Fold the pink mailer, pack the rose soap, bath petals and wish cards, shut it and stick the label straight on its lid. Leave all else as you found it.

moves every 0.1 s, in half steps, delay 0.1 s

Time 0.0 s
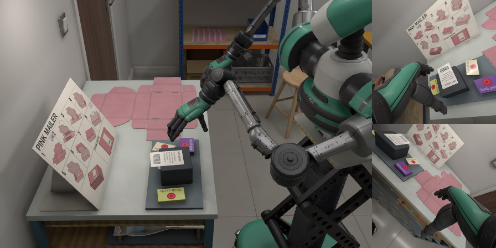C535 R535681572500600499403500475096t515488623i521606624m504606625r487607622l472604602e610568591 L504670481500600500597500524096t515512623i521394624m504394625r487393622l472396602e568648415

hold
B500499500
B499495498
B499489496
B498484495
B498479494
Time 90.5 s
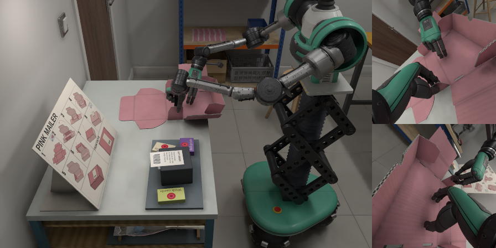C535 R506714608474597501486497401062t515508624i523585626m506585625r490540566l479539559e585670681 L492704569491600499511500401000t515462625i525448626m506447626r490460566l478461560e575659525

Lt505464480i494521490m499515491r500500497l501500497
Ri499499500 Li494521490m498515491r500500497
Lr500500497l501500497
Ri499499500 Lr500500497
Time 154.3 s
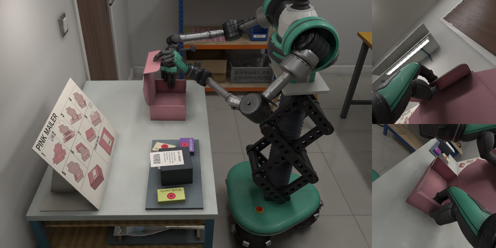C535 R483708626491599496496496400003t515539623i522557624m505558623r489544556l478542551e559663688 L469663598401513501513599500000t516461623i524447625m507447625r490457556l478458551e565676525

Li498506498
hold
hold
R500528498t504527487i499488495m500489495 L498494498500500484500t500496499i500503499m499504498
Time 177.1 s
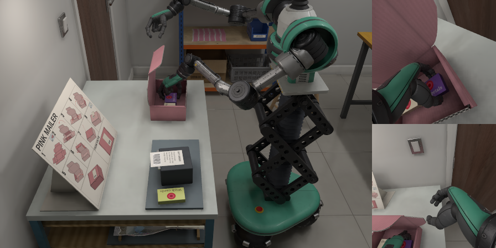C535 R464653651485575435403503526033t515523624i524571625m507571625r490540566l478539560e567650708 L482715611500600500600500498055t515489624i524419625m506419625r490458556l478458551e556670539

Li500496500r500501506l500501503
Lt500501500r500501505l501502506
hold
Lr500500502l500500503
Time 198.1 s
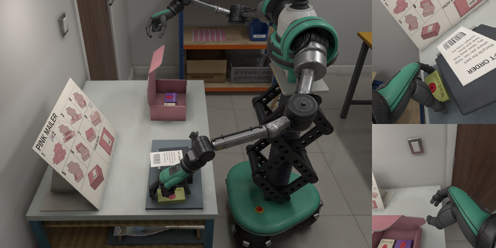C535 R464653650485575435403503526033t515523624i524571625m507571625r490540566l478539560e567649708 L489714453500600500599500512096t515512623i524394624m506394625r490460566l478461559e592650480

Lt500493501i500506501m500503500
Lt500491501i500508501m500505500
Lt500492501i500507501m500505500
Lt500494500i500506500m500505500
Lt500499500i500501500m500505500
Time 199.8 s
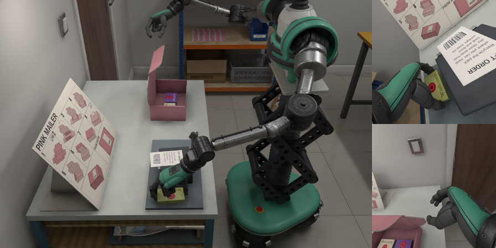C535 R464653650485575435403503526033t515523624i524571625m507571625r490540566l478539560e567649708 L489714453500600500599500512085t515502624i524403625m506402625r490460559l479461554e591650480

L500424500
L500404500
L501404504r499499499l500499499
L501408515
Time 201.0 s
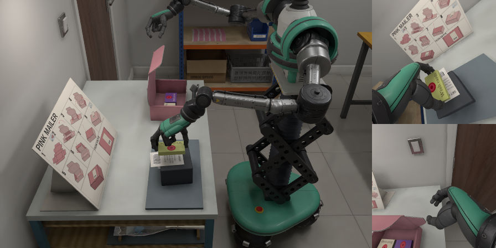C535 R464653650485575435403503526033t515523624i524571625m507571625r490540566l478539560e567649708 L489685483500600499600500509085t515502624i524402625m506402625r490457556l478458551e597639475

L501500615500504500500e475524513
L501500615500504498500e467528517
L499498615
L499498615502504500500
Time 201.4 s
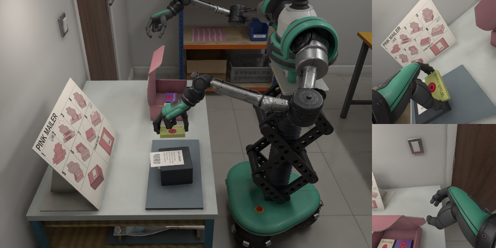C535 R464653650485575435403503526033t515523624i524571625m507571625r490540566l478539560e567649708 L489685510500600500600500506085t515502624i524402625m506402625r490457556l478458551e590646479

L501500615
L501500615500504500500
L501498615500504500500
L499498615500504500500
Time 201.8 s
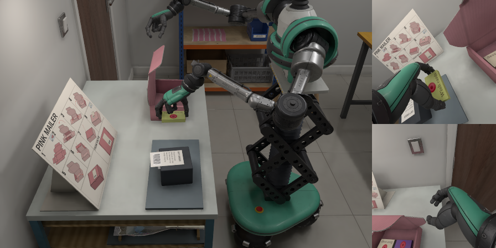C535 R464653650485575435403503526033t515523624i524571625m507571625r490540566l478539560e567649708 L489685531500600500600500505085t515502624i524402625m506402625r490457556l478458551e583653484

L501500615500504500500
L501500615500504500500
L501500615
L499500615500504500500e443516569
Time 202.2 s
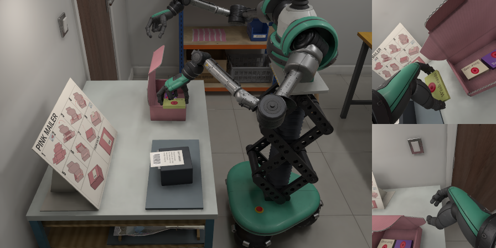C535 R464653650485575435403503526033t515523624i524571625m507571625r490540566l478539560e567649708 L489685558500600500600500502085t515502624i524402625m506402625r490457556l478458551e569661500

L499500615e445510572
L499500615
L499502613500502500500
L494504607500504500500
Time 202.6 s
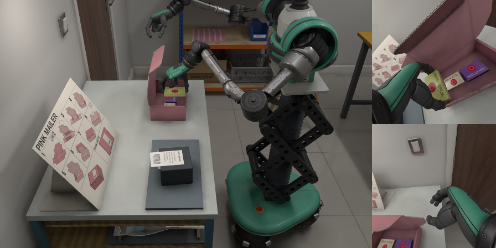C535 R464653650485575435403503526033t515523624i524571625m507571625r490540566l478539560e567650708 L489685582500600500600500500085t515502624i524402625m506402625r490457556l478458551e558664516

L490508600t502480501m499509500
L485514595
L481516584
L486512554
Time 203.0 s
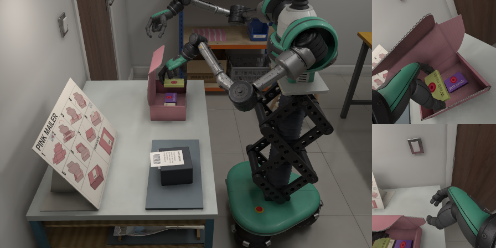C535 R464653651485575435403503526033t515523624i524571625m507571625r490540566l478539560e567650708 L487687600501600499600499498085t516502624i523402625m506402625r490457556l478458551e553664529

hold
hold
hold
hold
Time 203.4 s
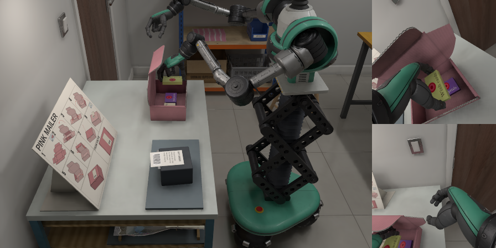C535 R464653651485575435403503526033t515523624i524571625m507571625r490540566l478539560e567650708 L485688607500600500600500498085t516502624i523402625m506402625r490457556l478458551e552663535

hold
L492522500
L484546500e504506499
L485562501
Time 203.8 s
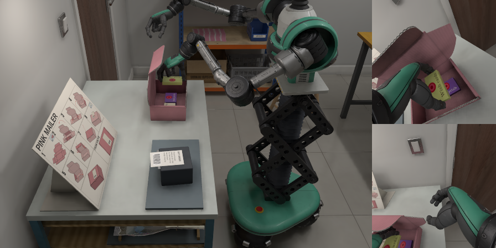C535 R464653651485575435403503526033t515523624i524571625m507571625r490540566l478539560e567650708 L485690607500600500600500498085t516502624i523402625m506402625r490457556l478458551e552664535

L490562498t500480501i500511501
L496560499
L498556500
L500544502
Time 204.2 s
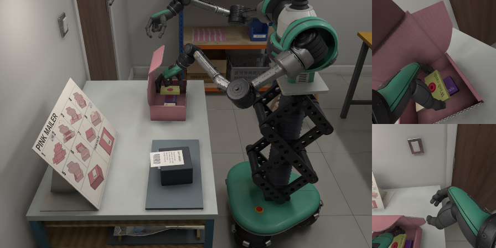C535 R464653650485575435403503526033t515523624i524571625m507571625r490540566l478539560e567650708 L482703607501600500600499498085t516502624i524403625m506402625r490457556l478458551e554667535

L500530500t500485501i500508501m500506500
L500514500t500495500i500503500m500502500
Lt500501500i500499500m500499500
Lt500501500i500499500m500499500
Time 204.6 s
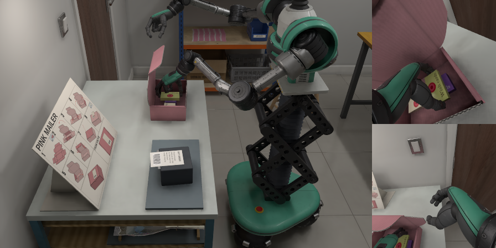C535 R464653651485575435403503526033t515523624i524571625m507571625r490540566l478539560e567650708 L482710607500600500600500498085t515503624i524402625m506402625r490457556l478458551e555669536

Lt500501500i500498500m500498500
Lt500502500i500498500m500498500
Lt500505500i500496500m500495500r500501501l500501501
Lt500506500i500499501r500503503l501503503
Lt500503500i500498500m500498500r500502506l500501504
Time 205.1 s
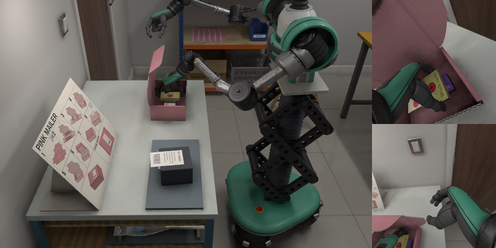C535 R464653651485575435403503526033t515523624i524571625m507571625r490540566l478539560e567650708 L482710607500600500600500498096t515509624i524397625m506397625r490458557l478459551e556669536

Ll501502504
Lr500500503l501501505
Lr500500502
Lr500500502l500500503
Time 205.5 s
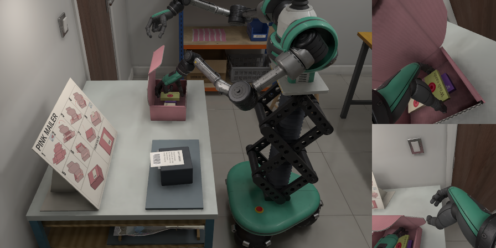C535 R464653651485575435403503526033t515523624i524571625m507571625r490540566l478539560e567650708 L482710607500600500600500498096t515510624i524396625m506396625r490460562l479461557e556669536

Lr500500502
Lr500500502
R500502498 L500494500r500500502
R505512489499500504500 L502462500
R507524477501500506500 L504426499
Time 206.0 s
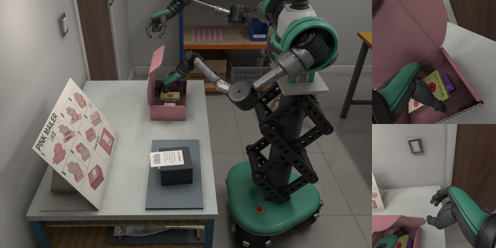C535 R464654650485575435403502526033t515523624i524571625m507571625r490540566l478539560e567650708 L482709607500600500600500498096t515510624i524396625m506396625r490460566l478461559e555669536

R509532471501500506500 L508408500e479470493
R509530471500500508500 L513410497t500497501i500503501m500503500
R506520483 L519416480504498501500t500494501i500504501
L521426460508498500500t500497500
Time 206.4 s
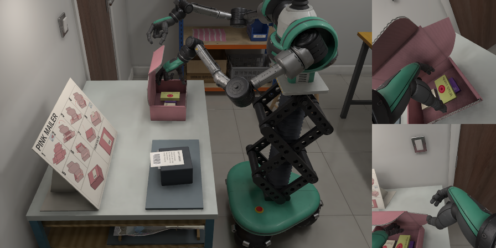C535 R465660645481574435403497525033t515523624i524571625m507571625r490540566l478539560e570653708 L485689605500600501600500499094t515507625i524399625m506398625r490460566l479461559e552663533

R500498498 L514442429514496501500t500496500i500505500m500506500
L504458402518494502500t500494500i500507500m500508500
L497466388520494502500t500493500i500510499m500511500
L495466388522494503500t500495500i499500500m500502500e545498410
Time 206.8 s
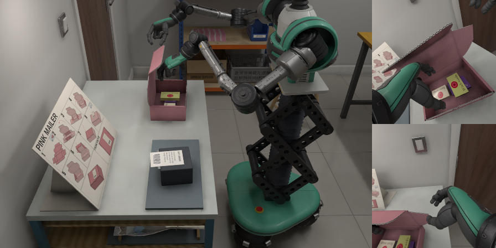C535 R465660644481574435403497526033t515523624i524571625m507571625r490540566l478539560e570653708 L486680591498599511600502502080t515501625i524406626m506405625r490460566l479461559e555664522

L494466390522494503500t499500500i500499500m500501500e549492413
L494466390522494503500t499496500i500504500m500505500
L494468390522494503500t500490500i500511500m500512500
L494468392522492503500t500489500i500511500m500512500
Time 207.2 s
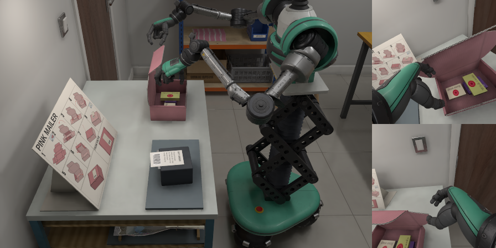C535 R465660644481574435403497526033t515523624i524571625m507571625r490540566l478539560e570654708 L484672566494596528600504507066t515494625i523412626m506414625r490460566l479461559e569663501

L481468403526492502500t500490500i500511500m500512500
L465468420532490503500t500490500i500511500m500511500
L448474447536488506500t500491500i500505500m500505500
L439480472536488506500t500498500i500506500m500503500
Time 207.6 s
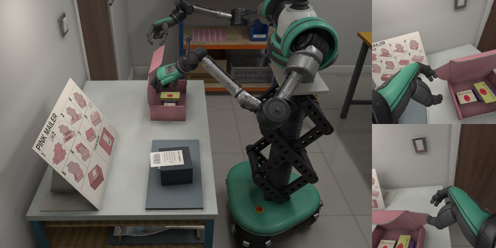C535 R465660644481574435403497526033t515523624i524571625m507571625r490540566l478539560e570654708 L479666551490589545599504514042t515483625i523425626m506427625r490460566l479461559e575661494

L433484489536490506500t500497500
L433484495534490506500i500502500
L457490499522492503500t501491498i500504499m500505499r500500498l500500499
Lt500498500i500501500m500501500r500500501l500500501
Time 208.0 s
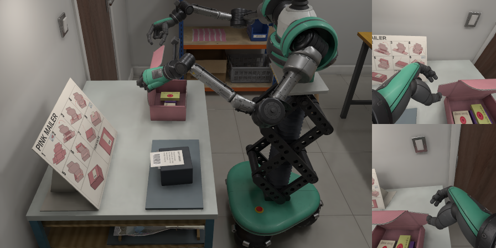C535 R465660644481574435403497526033t515523624i524571625m507571625r490540566l478539560e570654708 L465662549484575564598503521035t515479625i523428626m506428625r490460566l479461559e571664499

Li500499500r500500501
Li500498500r500500501
hold
hold
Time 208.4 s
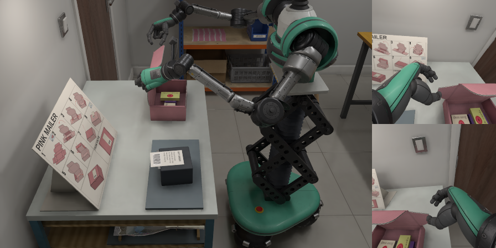C535 R465660644481574435403497526033t515523624i524571625m507571625r490540566l478539560e570654708 L465661549483574565597503523034t515478625i523429625m506429625r490460566l478461560e571664500

hold
hold
R502498502
hold
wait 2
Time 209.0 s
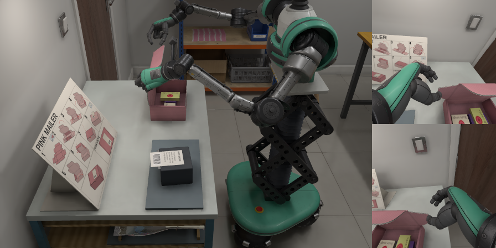C535 R465660645481574435403497526033t515523624i524571625m507571625r490540566l478539560e570653708 L465661549483574565597503523034t515478625i523428625m506429625r490460566l478461560e571664500

R495516485m500499500 L495516513t500499500i500501500
R492530472t500501500 L492530527i500502500m500501500
R490540465500500498500i500499500 L490540535
R487538466i500498500m500499500 L488538534t500499500
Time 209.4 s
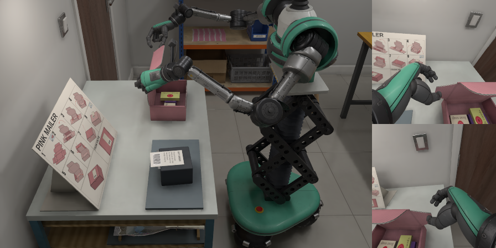C535 R464664641481574435403497526033t515523624i524571625m507570625r490540566l478539560e569655707 L464666553483574565597503523032t515477625i523430625m506430625r490460566l478461560e570665501

R490538465t501505499m500498499l501500499 L490538535500500498500
R491536467t500501500m500499500l501500500 L491534533
R495524478 L495522521
hold
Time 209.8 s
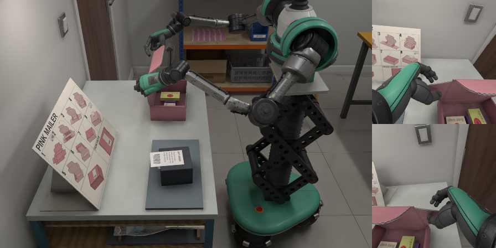C535 R462671634481574435403498525028t515526624i524569625m507569625r490540566l479539559e566659702 L462673560484574565597502522031t515476625i523430625m506430625r490460566l478461560e569668506

hold
R502498500500500498500t500503500i500498500m500497500 Lt500496500i500502500m500502500
Rt500505500i500496500m500495500 Lt500494500i500504500m500504500
Rt500505500i500496500m500495500 Lt500494500i500504500m500504500
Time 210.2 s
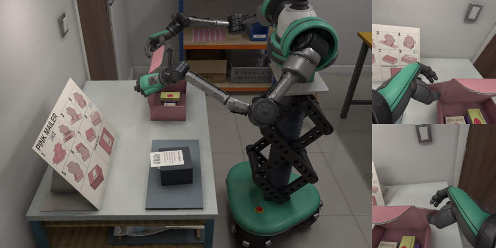C535 R462672634482574435403498526027t515526624i524568625m507568625r490540566l479539560e566659701 L462673560484574565597502523028t515474625i523432625m506431625r490460566l478461560e569668506

R500500500t500505500i500496500m500495500 Lt500495500i500504500m501505500
Rt500504500i500496500m500495500 Lt500495500i500504500m501505500
Rt500504500i500496500m500495500 Lt500495500i500504500m500505500
Rt500505500i500495500m500495500 Lt500495500i500504500m500505500
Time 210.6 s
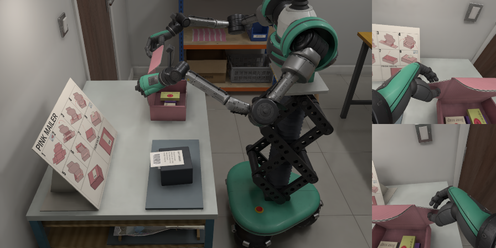C535 R462672634482574435403499526015t515532625i524563625m507561625r490540566l479539560e566659701 L462673560484574565597502523015t515467625i523437625m507437625r490460566l478461560e569668506

Rt500505500i500495500m500495500 Lt500495500i500504500m500505500
Rt500505500i500495500m500495500 Lt500495500i500505500m500505500
Rt500500499i500495500m500494500 Lt500495500i500505500m500505500
Ri500495500m500495500 Lt500495500i500505500m500501500
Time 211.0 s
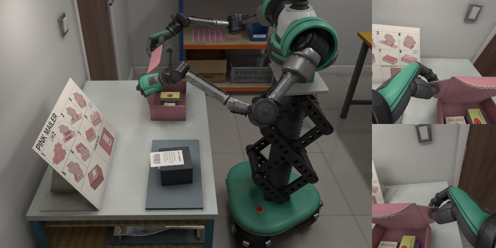C535 R462672634482574435403499526005t515536625i524557625m507555626r490540566l479539560e566659701 L462673560484574565597502523004t515462625i523442625m507443626r490460566l478461560e569668506

Ri500495500m500499500 Lt500498500i500505500
Rt500507499i499499499m499498499 Lt500499499i500505500m500499499
Rt501513497i499497498m499495497r500500497l500501498 Lt500492497i499502499m499505498r500500499l501500499
Rt501518494i498495497m499492495l500500497 Lt501485494i499504497m499509496r500500497l501500497
